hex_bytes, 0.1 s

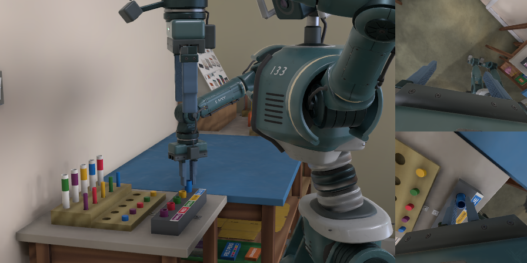R -32 496 1754, 0 100 0, 87 0 50, 21. L -20 127 914, 0 100 0, -12 0 99, 110. Base. Camera 563, 0 19 98, 100 1 0

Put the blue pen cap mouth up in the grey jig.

7FE7FE838800800800E3D800800800800800800000800800800
